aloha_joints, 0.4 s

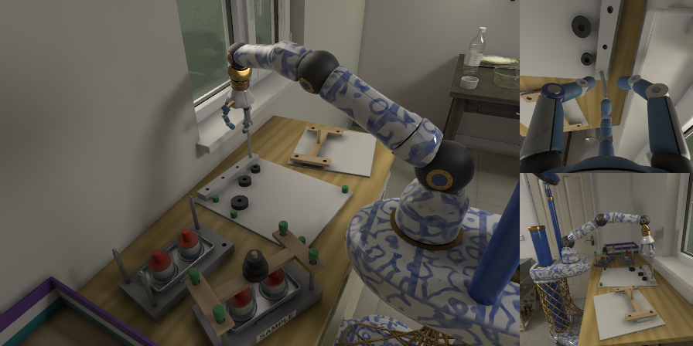R joints 4 58 -32 49 27 71 3, 686 -193 201, 13 -8 -99, 86 -49 15, 38, tips 0 -27 147, 23 14 146, -24 13 146. Torso joints 592. Base. Camera 102 694 744, 41 -71 -58, -88 -47 -5
[0.062, 1.005, -0.561, 0.849, 0.463, 1.238, 0.044, 0.27, 0.000, -0.027, 0.147, 0.023, 0.014, 0.146, -0.024, 0.013, 0.146, 0.592, 0.000, 0.000, 0.000]

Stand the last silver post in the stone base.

[0.224, 1.125, -0.505, 0.620, 0.470, 1.311, -0.115, 0.27, 0.000, -0.027, 0.147, 0.023, 0.013, 0.147, -0.024, 0.014, 0.147, 0.592, 0.000, 0.000, 0.000]
